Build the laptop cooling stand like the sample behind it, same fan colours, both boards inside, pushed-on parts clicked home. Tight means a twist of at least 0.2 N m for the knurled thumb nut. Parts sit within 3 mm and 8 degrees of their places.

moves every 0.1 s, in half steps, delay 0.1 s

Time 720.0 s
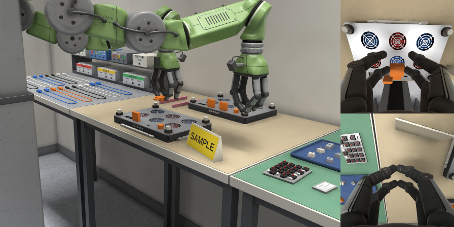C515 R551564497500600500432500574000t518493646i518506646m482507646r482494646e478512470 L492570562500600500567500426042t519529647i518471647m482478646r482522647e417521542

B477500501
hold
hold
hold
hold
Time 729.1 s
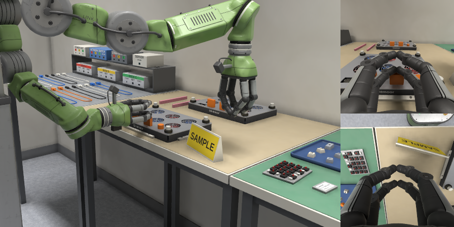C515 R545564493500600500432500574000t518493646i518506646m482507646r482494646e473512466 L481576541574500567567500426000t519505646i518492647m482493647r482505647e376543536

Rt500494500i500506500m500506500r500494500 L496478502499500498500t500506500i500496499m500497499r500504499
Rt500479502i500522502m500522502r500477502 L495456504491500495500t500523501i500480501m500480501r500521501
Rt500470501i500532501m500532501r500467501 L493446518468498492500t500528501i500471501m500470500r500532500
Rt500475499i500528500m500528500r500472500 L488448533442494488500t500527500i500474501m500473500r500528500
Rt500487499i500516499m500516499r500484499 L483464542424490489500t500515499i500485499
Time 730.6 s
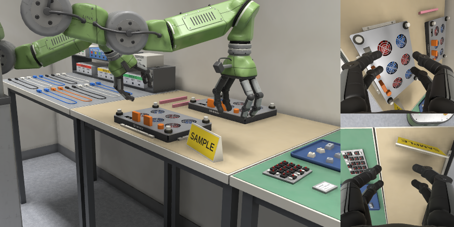C515 R545564493500600500432500574061t518461647i518538647m482539647r482461647e473512466 L471566569536587534574451546060t519538646i518461647m482462647r482538647e379534529

L477496552446432526500
L475496552452430530500
L471498554459428531500
L453496568472428521500
L434494585487428510500
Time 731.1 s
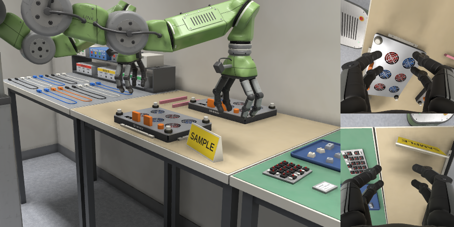C515 R545564493500600500432500574061t518461647i518538647m482539647r482461647e473512466 L463565583503600503533496594060t519538646i518461647m482462647r482538647e400525542

L420492591495428504500
Re503502501 L413490592499428503500e487488525
L409490592501428502500e486486528
L410490589503430501500e487492532
Re503504501 L414490583503434501500e489490531
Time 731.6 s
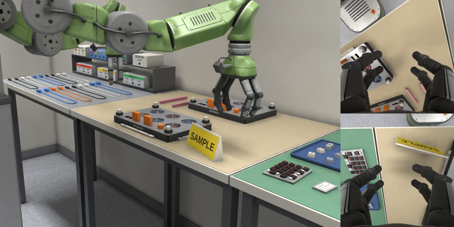C515 R545564493500600500432500574061t518461647i518538647m482539647r482461647e473512466 L442563607501600499468501595060t519538646i518461647m482462647r482538647e397523549

L423492575503440501500e490488533
L444506552501456502500
L467520530501474502500
L487518510503488501500
L496506502
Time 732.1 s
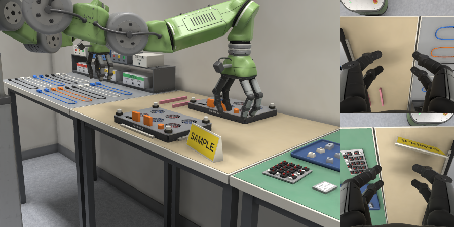C515 R545564493500600500432500574061t518461647i518538647m482539647r482461647e473513466 L427565621500600499433501574060t519538646i518461647m482462647r482538647e395523554

hold
hold
hold
hold
L499500498
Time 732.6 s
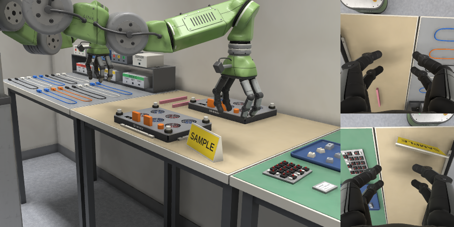C515 R545564493500600500432500574061t518461647i518538647m482539647r482461647e473513466 L427565621500600500432500574060t519538646i518461647m482462647r482538647e395523554

hold
hold
hold
hold
hold
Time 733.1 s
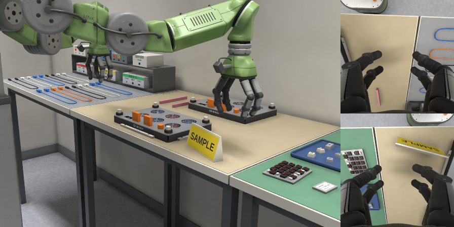C515 R545564493500600500432500574061t518461647i518538647m482539647r482461647e473513466 L427565621500600500433500574060t519538646i518461647m482462647r482538647e395523554

hold
hold
hold
hold
hold
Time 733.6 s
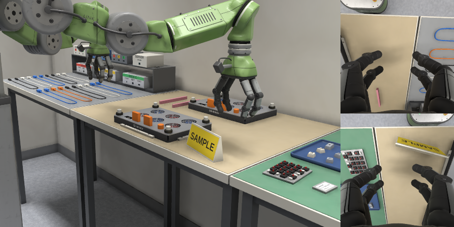C515 R545564493500600500432500574061t518461647i518538647m482539647r482461647e473513466 L427565621500600500433500574060t519538646i518461647m482462647r482538647e395523554

done
